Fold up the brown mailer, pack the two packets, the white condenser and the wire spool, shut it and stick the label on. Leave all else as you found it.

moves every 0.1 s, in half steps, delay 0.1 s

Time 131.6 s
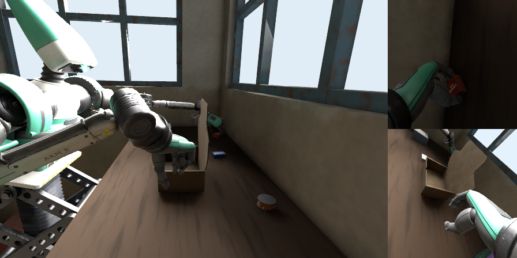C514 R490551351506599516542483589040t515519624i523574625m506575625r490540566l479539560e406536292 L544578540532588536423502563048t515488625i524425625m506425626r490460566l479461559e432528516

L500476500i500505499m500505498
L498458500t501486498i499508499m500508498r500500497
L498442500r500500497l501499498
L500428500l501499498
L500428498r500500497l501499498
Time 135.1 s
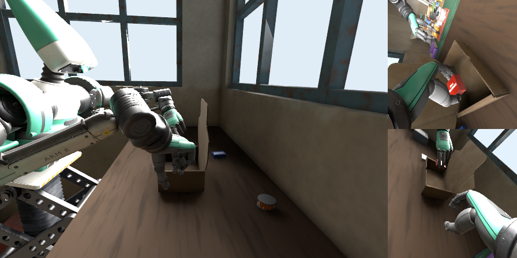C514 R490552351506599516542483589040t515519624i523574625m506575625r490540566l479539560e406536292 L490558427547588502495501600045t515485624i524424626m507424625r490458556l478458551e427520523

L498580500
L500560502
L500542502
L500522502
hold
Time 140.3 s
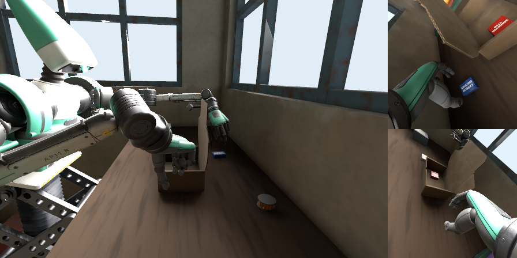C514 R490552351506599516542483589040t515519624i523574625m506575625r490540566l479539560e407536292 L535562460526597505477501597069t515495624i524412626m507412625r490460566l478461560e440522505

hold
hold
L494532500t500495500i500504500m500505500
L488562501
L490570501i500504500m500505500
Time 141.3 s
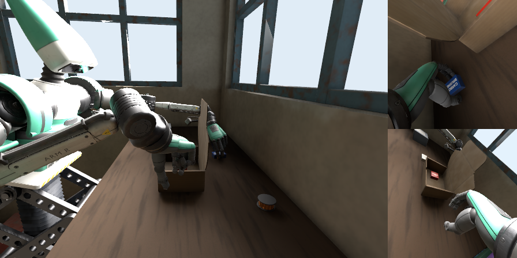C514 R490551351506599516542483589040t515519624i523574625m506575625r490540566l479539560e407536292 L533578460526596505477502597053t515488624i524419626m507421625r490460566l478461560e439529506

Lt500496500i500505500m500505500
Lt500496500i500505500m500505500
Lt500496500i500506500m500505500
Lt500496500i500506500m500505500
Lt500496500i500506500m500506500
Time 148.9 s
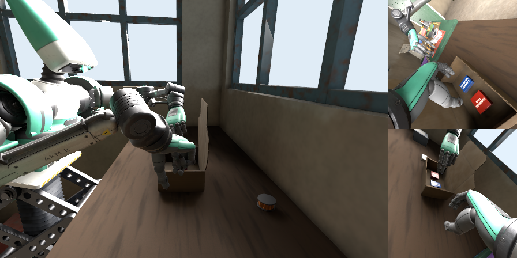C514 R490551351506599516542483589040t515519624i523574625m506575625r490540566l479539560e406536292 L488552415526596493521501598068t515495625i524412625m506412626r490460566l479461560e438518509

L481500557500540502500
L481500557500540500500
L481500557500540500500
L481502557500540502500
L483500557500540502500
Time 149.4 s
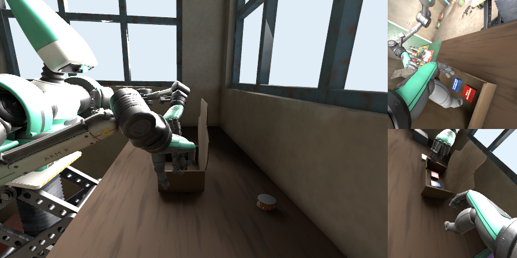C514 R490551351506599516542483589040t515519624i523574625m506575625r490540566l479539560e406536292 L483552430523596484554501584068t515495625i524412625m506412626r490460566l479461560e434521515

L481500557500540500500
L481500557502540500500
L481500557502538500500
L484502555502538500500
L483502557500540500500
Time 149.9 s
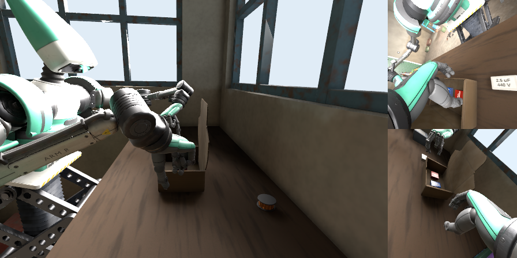C514 R490551351506599516542483589040t515519624i523574625m506575625r490540566l479539560e406536292 L478552444517596477580500560068t515495625i524412625m506412626r490460566l479461560e431523519

L481500557500540500500
L481500557502540500500
L481500557502540500500
L484506555502538500500e493490507
L484516549502536500500e493486507
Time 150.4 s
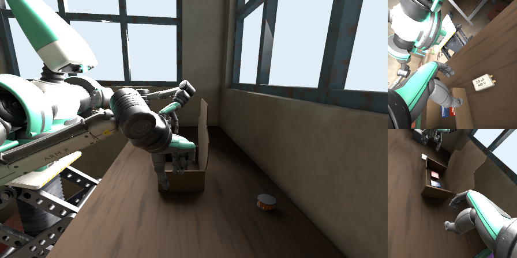C514 R490551351506599516542483589040t515519624i523574625m506575625r490540566l479539560e406536292 L473553459509596473596499528068t515495625i524412625m506412626r490460566l479461560e429523521

L489534535502528500500e493486507
L492558519e493492507
L497556508500504500500e496500506
L500530502
L500506500500500500500
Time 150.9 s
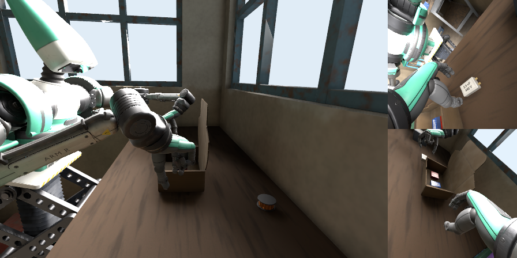C514 R490552351506599516542483589040t515519624i523574625m506575625r490540566l479539560e406536292 L471563465504596472599499512068t515495625i524412625m506412626r490460566l479461560e427521523

hold
hold
L505532512t500496500i500505500m500505500
L508562523
L507568519m500505500
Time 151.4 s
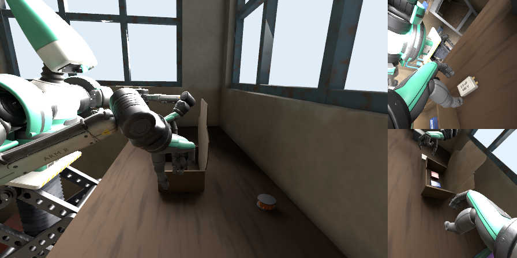C514 R490551351506599516542483589040t515519624i523574625m506575625r490540566l479539560e406536292 L472568467504596472599499512064t515493625i524414626m506414626r490460566l479461560e427522523

L502552506t500496500i500505500m500505500
L500534500i500505500m500505500
L498520500t500496500i500505500m500505500
L500508500t500496500i500505500m500506500
Lt500496500i500505500m500506500
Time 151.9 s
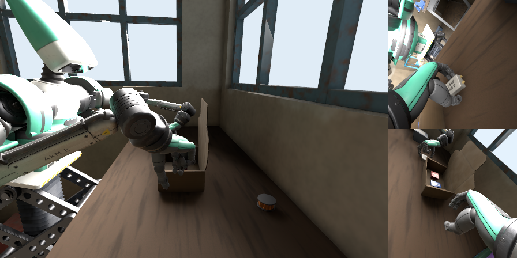C514 R490551351506599516542483589040t515519624i523574625m506575625r490540566l479539560e407536292 L473578468504596472599499513051t515488625i524422626m506422626r490460566l479461560e426526523

Lt500496500i500505500m500506500
Lt500496500i500505500m500506500
Lt500496500i500506500m500506500
Lt500495500i500505500m500506500
Lt499500500i500506500m500501500
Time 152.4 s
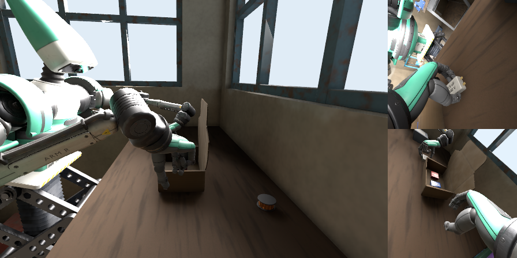C514 R490551351506599516542483589040t515519624i523574625m506575625r490540566l479539560e407536292 L473578468504596472599499513038t515483625i524429626m506430626r490460566l479461560e426526523

L500496500t500497500i500501500m500502499
L500488500t500491498i500503499m500504498r500500499l500499498
L500476500t501485498i499504499m500506498r500500497l500500497
L500454500t501484497i499506498m500507497l501500497
L500436500i499507498m500508497r500500497l501500497
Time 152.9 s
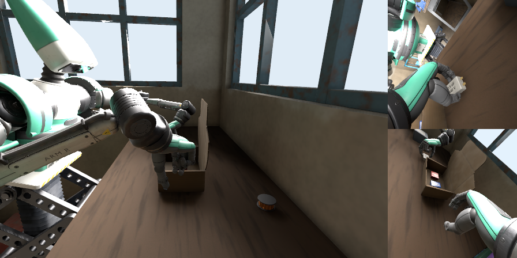C514 R490551351506599516542483589040t515519624i523574625m506575625r490540566l479539560e407536292 L473575468504596473599499513036t515482625i524431626m506431626r490460564l479461558e426525523

L500424500i499508498r500500497
L498426500l500500498
L500452498r500500497l500500498
L500482500
L500498500r500499497l500499498
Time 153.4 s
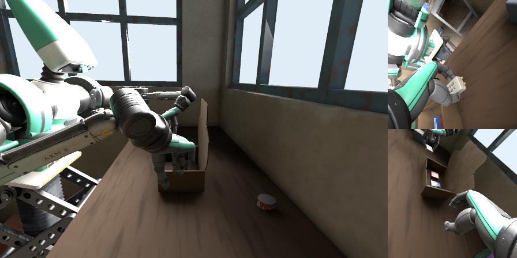C514 R490551351506599516542483589040t515519624i523574625m506575625r490540566l479539560e407536292 L472560468504596472599499513035t515482624i524431625m506431625r490460560l479461554e426520523

hold
L500496498
L501476492500494500500r499499498l500499498
L503456484500486500500
L509460463500474500500
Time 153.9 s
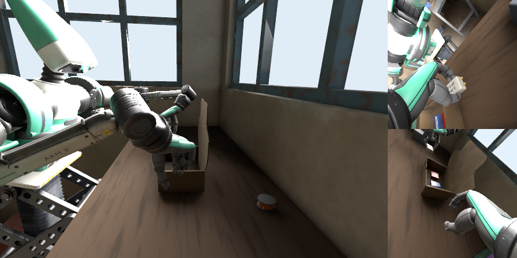C514 R490551351506599516542483589040t515519624i523574625m506575625r490540566l479539560e407536292 L473556467505596473599499515035t515482624i524431625m507431625r490459557l478459552e427520523

L516480445500466500500m499508498r500498499l500499499e511488489
L517494437500462500500
L517498441500460500500
L515500441500460500500
L517500441500460500500
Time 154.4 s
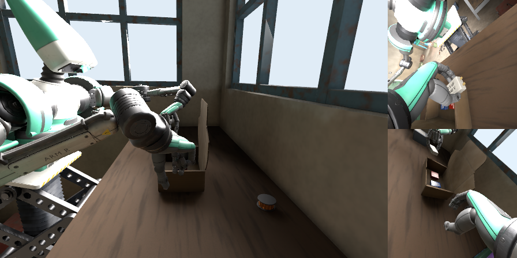C514 R490552351506599516542483589040t515519624i523574625m506575625r490540566l479539560e406536292 L477552454513596476589500545035t515482624i523431625m506432626r490457556l478458551e429517521

L517500441500460500500
L517500443498460500500
L515500443498460500500
L515500443500460500500
L515500441500462500500
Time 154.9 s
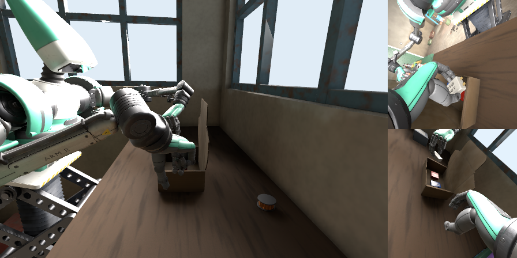C514 R490551351506599516542483589040t515519624i523574625m506575625r490540566l479539560e406536292 L482552439519596481568501574035t515482624i523431625m506432626r490457556l478458551e431517518

L517500441500462498500
L517500441500460498500
L517500443498460498500e511482485
L517500441498460500500
L517500441500460500500
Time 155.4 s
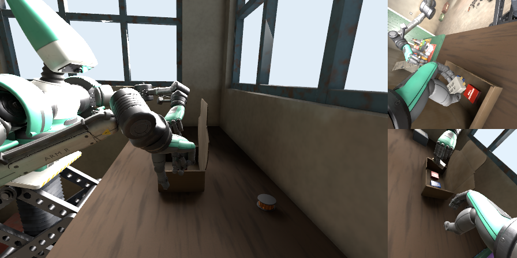C514 R490552351506599516542483589040t515519624i523574625m506575625r490540566l479539560e406536292 L486553424524596489538501592035t515482624i523431625m506432626r490457556l478458551e434515514

L517500441500460498500
L517500441500462498500
L517506443500462498500
L514518449500462500500
L511536465500474498500
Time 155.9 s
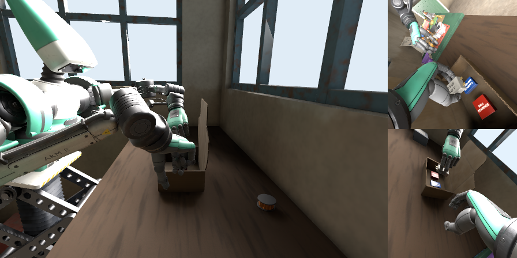C514 R490551351506599516542483589040t515519624i523574625m506575625r490540566l479539560e406536292 L491554409526597498504501600035t515482624i523431625m506432626r490457556l478458551e439509506

L506554480500486498500
L503566492
L500568498
L500558500
L500540500
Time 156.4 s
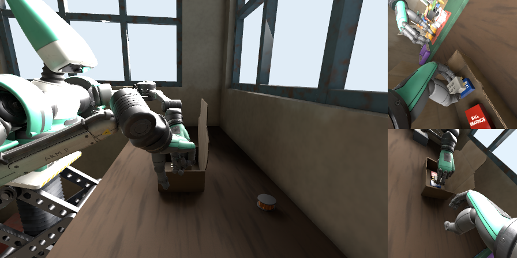C514 R490551351506599516542483589040t515519624i523574625m506575625r490540566l479539560e406536292 L492568405526597500494501600035t515482624i523431625m506432626r490457556l478458551e442511502

L500520502
hold
hold
hold
R545502512498510502500t500495500i500506500m500506500 Lt500492499i500503499m500504499
R590504525496520504500t500489500i500512500m500511500 Lt501500500i500501500m500501500
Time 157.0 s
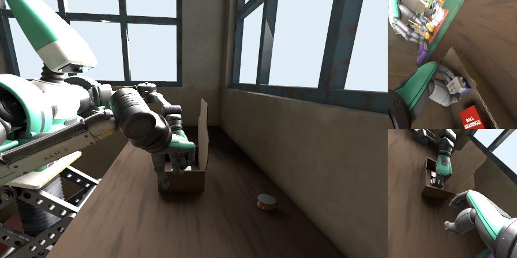C514 R490551351506599516542483589040t515519624i523574625m506575625r490540566l479539560e406536292 L492572405526596500494501600035t515482624i523431625m506432626r490457556l478458551e442514502

R613506537494524506500t500484500i500516500m500516500 L502500500t500501500i500499500m500499500
R613506537492524505500t500484500i500515500m500515500 L502492500t500501500i500498500m500498500
R612504535492524503500 L500460500t500501500i500497500m500497500
R610502535492524503500 L498424502t500502500i500497500m500497500e494464506
R610502535492524503500 L495408510t500507500i500491500m500490500r500500503l500501503
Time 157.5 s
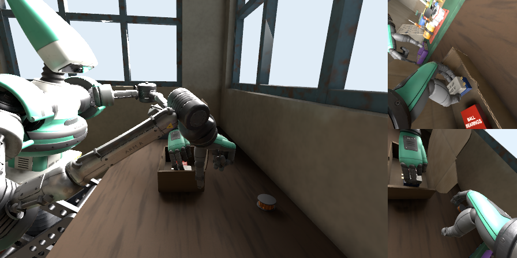C514 R516553358503599510559490580077t515501625i523593625m507593626r490540566l479539560e431542308 L492569405526596500494501600040t515484625i524429625m506429626r490457556l478458551e442513502

R612504533492524503500 L494418526498498502500t500504500r500501504
R614506533492526503500 L491444561494488506500t500501500r500502507l501502506
R612506533492526501500 L489468593489478509500l500501504
R598512530492522501500 L485486617487474511500r500500504l500500503
R578524524494518502500 L480492625487474511500r500500502l500500502
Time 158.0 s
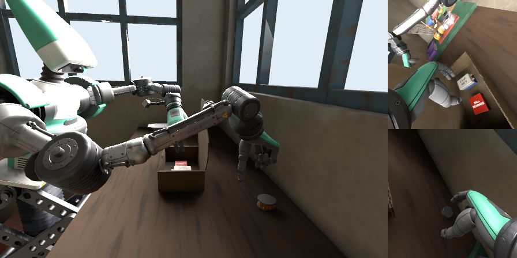C514 R545555366500600503575498566080t515499624i523594625m507594626r490540566l479539560e451532332 L490552416524597498487505599053t515487625i524420625m506420626r490459562l478460556e434507513

R547546514496512500500 L480492629487474511500r500500502
R522560506 L479492631487474513500e404514575
R506550498 L479494631487474513500r500500502l501500501
R502520498 L482494631487474511500r500501501
R500502498498500498500 L479496635489474511500
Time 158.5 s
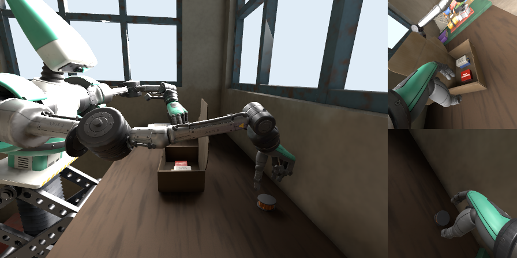C514 R556565370499600500581501559080t515499624i523594625m507594626r490540566l479539560e456525347 L485550450516598490463515592052t515487625i524420625m506420626r490459565l478460558e410511535

R500498500 L482494629489474511500l500501501
L487496585491482509500
L495498534
hold
hold
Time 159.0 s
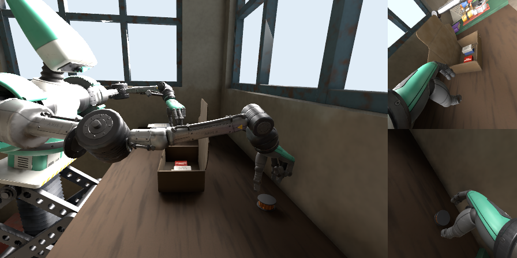C514 R556565370500600500581501559080t515499624i523594625m507594626r490540566l479539560e456526346 L481549474511598483446520582052t515487625i524420625m506420626r490460566l478461559e391515542

hold
hold
hold
R498496502
hold
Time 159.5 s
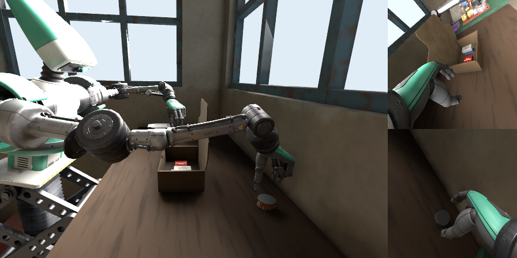C514 R556565370500600500581501559080t515499624i523594625m507594626r490540566l479539560e456526346 L481549474511598484446519582052t515487625i524420625m506420626r490460566l478461560e392515542

R498498500
hold
hold
R498532502t500504500i500495500m500496500
R498562502t500505500i500494500
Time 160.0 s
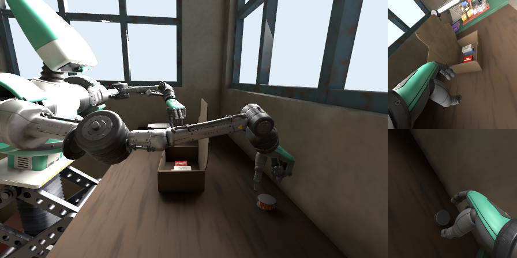C514 R556565370500600500581500559080t515499624i523594625m507594626r490540566l479539560e456527346 L481549474511598484446519582052t515487625i524420625m506420626r490460566l478461560e392515542

R498570502i500494500m500495500
R500552502t500505500i500494500m500495500
R500534500t500505500i500494500m500495500
R500520500i500494500m500495500
R500508500t500504500i500495500m500495500
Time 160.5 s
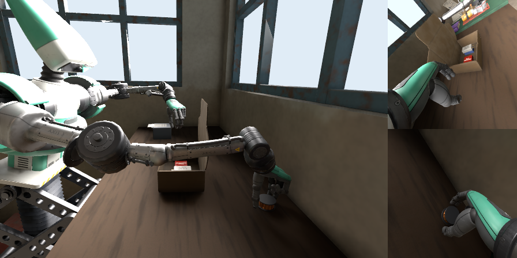C514 R556579370499600500581501559064t515506624i523584625m506587626r490540566l479539560e455533347 L481549474511598484447519582052t515487625i524420625m506420626r490460566l478461560e392515542

Rt500504500i500495500m500495500
Rt500504500i500495500m500495500
Rt500504500i500495500m500495500
Rt500504500i500495500m500495500
Rt500504500i500495500m500494500
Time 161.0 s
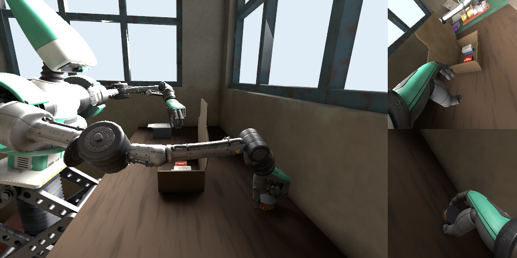C514 R556580370499600500581501559051t515512624i523577625m506579626r490540566l479539560e455533347 L481549474511598484446519582052t515487625i524420625m506420626r490460566l478461560e392515542

Rt500504500i500495500m500494500
Rt500504500i500496500m500494500
Rt500505500i500496500m500494500
Rt500505500i500496500m500497500
R498498500t500499500i500495500m500500499
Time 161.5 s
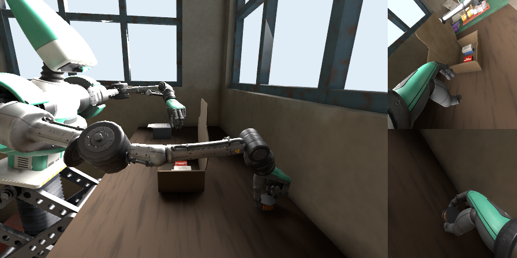C514 R556580370500600500581501559040t515516625i523570625m506572626r490540566l479539560e455533347 L481549474511598484446519582052t515487625i524420625m506420626r490460566l478461560e392515542

R500496500t500504500i500499500m500497499
R500486500t501509499i500498499m500494498r500500498l500500498
R500474500t501514498i500497499m500493498r500500497l501500497
R498454500t501511498m500494498
R498436500i499496499m500493498r500500497l501501497
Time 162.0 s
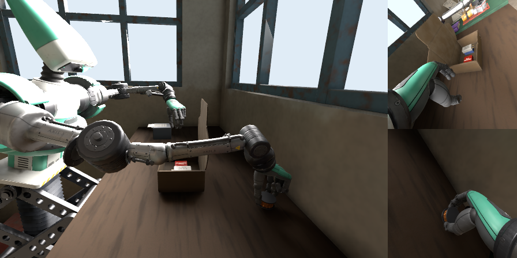C514 R556577370499600500581501559036t515519624i524569625m507571625r490540564l479539558e455532347 L481549474510598484446519582052t515487625i524420625m506420626r490460566l478461560e392515542

R500420500t500509499i499496499m499492498r500500497
R500422500t500510498i499495499m499491497l500500498
R500450502t500512498r500500497l500500498
R498480500m500491498l500500498
Rr500501497l500501498
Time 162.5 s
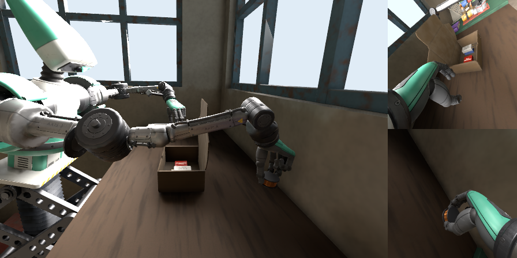C514 R556561370500600500581500559034t516520624i523567625m506571625r490540560l479540554e456525346 L481549474511598484446519582052t515487625i524420625m506420626r490460566l478461560e392515542

hold
Rr500501498l500501498
hold
R490484499t499512498r499501498
R474458494e490512455
R449452486e476528426
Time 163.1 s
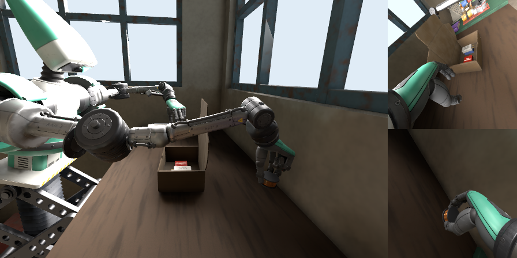C514 R555560370499600500581501559034t516520624i523567625m506571626r490541557l478541552e456526345 L481549474510598484446519582052t515487625i524420625m506420626r490460566l478461560e392515542

R423470480e459546406
R406490474502502502500e446552401
R394498471502502502500
R386498471
R382498471
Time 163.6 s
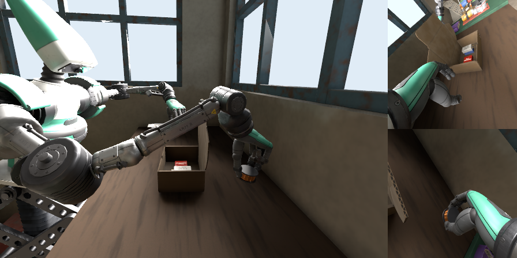C514 R536555365500600500581500558034t515520624i523567625m506571626r490542556l478541551e445537322 L481549474510598484447519582052t515487625i524420625m506420626r490460566l478461560e392515542

R382498471
R382498469502502502500
R384498469e402476420
R388498473
R397498486
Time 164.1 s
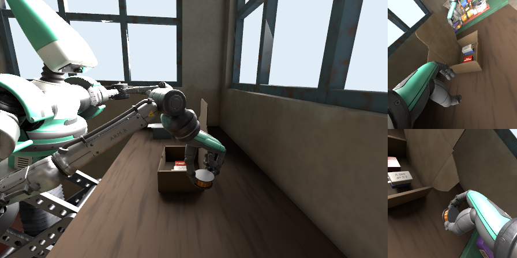C514 R506555357500600500582500557034t515520624i523567625m506571626r490542556l478541551e422538300 L481549474510598484447519582052t515487625i524420625m506420626r490460566l478461560e392515542

R424498524500502502500
R457498565
R484498597
R497498614500500502500
R500498620
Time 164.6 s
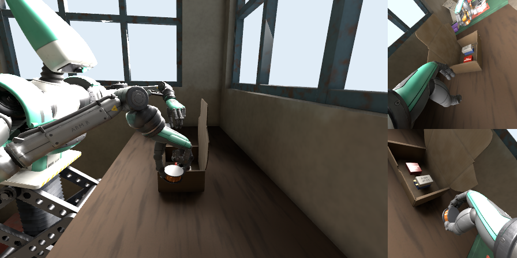C514 R489555367499600500582501557034t515520624i523567625m506571626r490542556l478541551e415536295 L481549474511598484446519582052t515487625i524420625m506420626r490460566l478461560e392515542

R500498620500502500500
R499498618
R499496618
R499498618
R501498618500502500500
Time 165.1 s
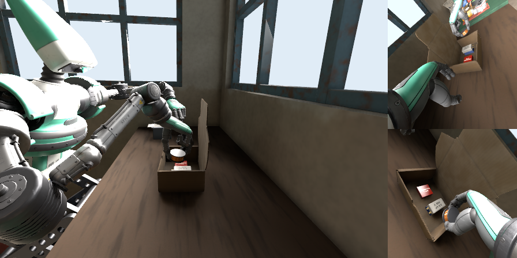C514 R489555397498600499583502556034t515520624i523567625m506571626r490542556l478541551e437545316 L481549474511598484447519582052t515487625i524420625m506420626r490460566l478461560e392515542

R499502612e551498588
R500508600e538496577
R498532572
R499556542
R499570516
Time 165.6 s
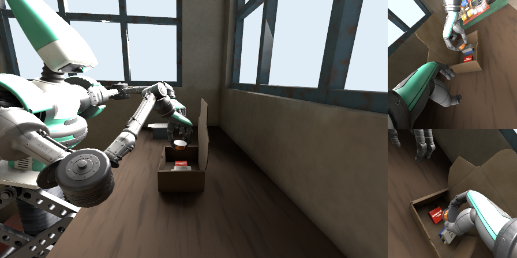C514 R489558424498600499583502555034t515520624i523567625m506571626r490542556l478541551e448546337 L481549474511598484446519582052t515487625i524420625m506420626r490460566l478461560e392515542

R500568502
R500554498
R500538500
R498520500
hold
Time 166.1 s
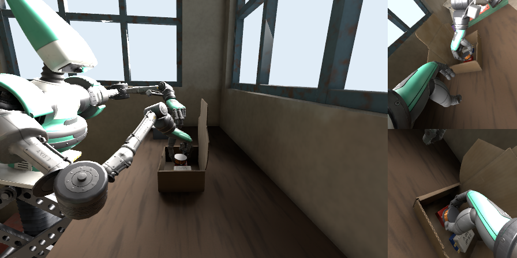C514 R489573427498600499583502555034t515520624i523567625m506571626r490542556l478541551e445553337 L481549474510598484447519582052t515487625i524420625m506420626r490460566l478461560e392515542

hold
R500500498
Rt501509499i499497500m500493498r500501499
Rt500503500i500499500m500498499r500501500
Rt500499500i500501500m500501500r500499500
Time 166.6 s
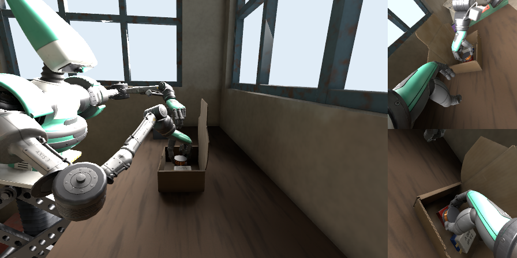C514 R489574426499600499583502555035t515519624i523567625m506571626r490542556l478541551e444553336 L481549474511598484446519582052t515487625i524420625m506420626r490460566l478461560e392515542

Rt500499500m500501500r500499500
Rt500498500i500502500m500502500
Rt500498500i500503500m500502500
Rt500495500i500508500m500507500r500500501l500499501
Rt500489500i500517500m500513500r500499504l500499504
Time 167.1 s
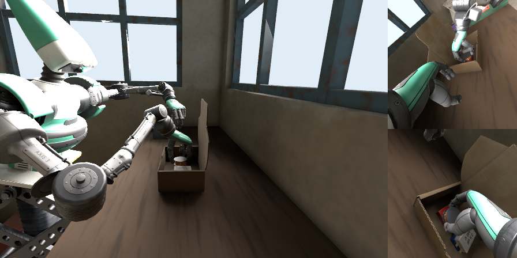C514 R489574426498600499583502555041t514516624i524570625m506574626r490541556l478541551e444553336 L481549474511598484447519582052t515487625i524420625m506420626r490460566l478461560e392515542

Rt500488500m500512499l500499503
Rt501493500r500499506l501499506
Rt501499500i500503500r500500505
Rr500500504l501499504
Rt500502500
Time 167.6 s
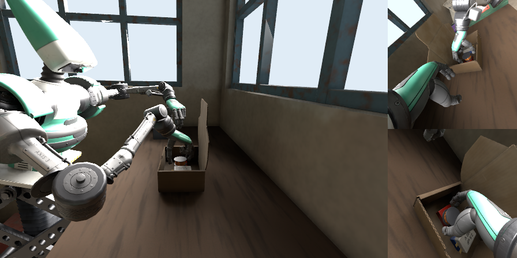C514 R489574426498600499583502555066t515506624i524586625m506587625r490540564l479539558e444553336 L481549474511598484446519582052t515487625i524420625m506420626r490460566l478461560e392515542

Rr500500502
Rl500500501
R500498500
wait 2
R500492500
R500462500
R500428498500502500500
R499410490
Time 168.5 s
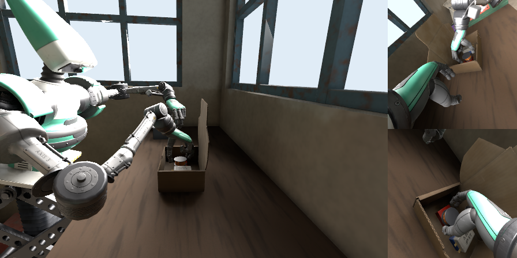C514 R489571426498600500583502555065t515507624i524587625m506587625r490540566l478539560e445552337 L481549474510598484446519582052t515487625i524420625m506420626r490460566l478461560e392515542

R498412478e518458495
R498426448
R498444424
R497470442
R498488478
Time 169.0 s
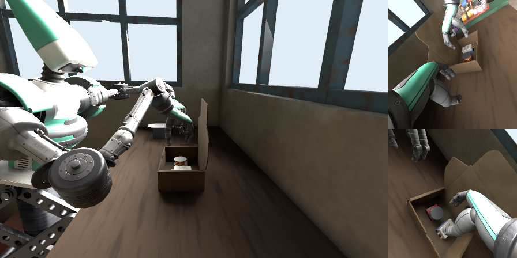C514 R489551417499600499584501554065t515507624i524587625m506587625r490540566l478539560e447544332 L481549474511598484447519582052t515487625i524420625m506420626r490460566l478461560e392515542

hold
hold
hold
hold
R500502498
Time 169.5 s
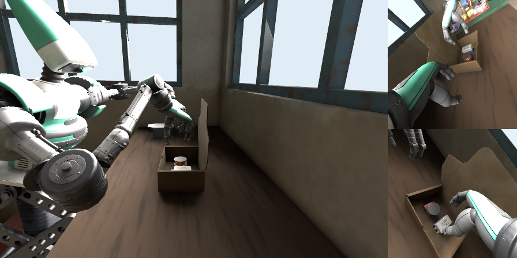C514 R489550414498600499584502554064t515507624i524587625m506587625r490540566l478539560e447543330 L481549474510598484446519582052t515487625i524420625m506420626r490460566l478461560e392515542

R500502498
hold
hold
R500498500 L500498500
R498488500e498494504 L498488500e498494500
R498470500500500498500e491484507 L498472500500500498500e496484498
